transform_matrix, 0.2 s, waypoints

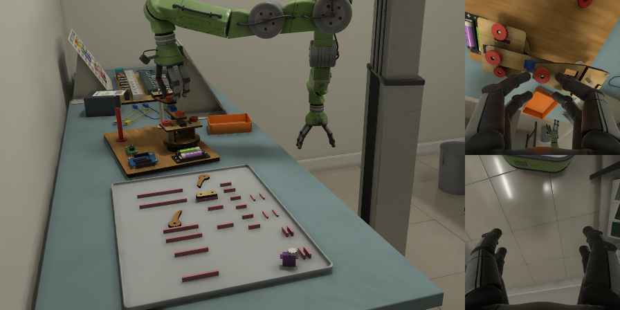R 71 -458 598, 0 0 -100, 99 13 0, 126, tips 18 -74 147, 18 74 147, -18 74 147, -18 -74 147. L 556 122 975, -8 -7 -99, 65 -76 0, 38, tips 19 27 147, 18 -27 147, -18 -25 147, -18 25 146. Base. Camera 270 1523 1314, 8 -93 -36, -100 -7 -3
right matrix: -0.131 0.991 0.000 0.071 0.991 0.131 0.002 -0.458 0.002 0.000 -1.000 0.598; gripper: 0.126; thumb: 0.018 -0.074 0.147; index: 0.018 0.074 0.147; middle: -0.018 0.074 0.147; ring: -0.018 -0.074 0.147
left matrix: 0.752 0.655 -0.080 0.556 0.651 -0.756 -0.066 0.122 -0.104 -0.002 -0.995 0.975; gripper: 0.038; thumb: 0.019 0.027 0.147; index: 0.018 -0.027 0.147; middle: -0.018 -0.025 0.147; ring: -0.018 0.025 0.146
base: 0.000 0.000 0.000

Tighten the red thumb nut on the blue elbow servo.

left matrix: 0.325 0.945 -0.037 0.563 0.940 -0.327 -0.097 0.117 -0.103 -0.003 -0.995 0.976; gripper: 0.039; middle: -0.018 -0.027 0.147; ring: -0.018 0.027 0.147
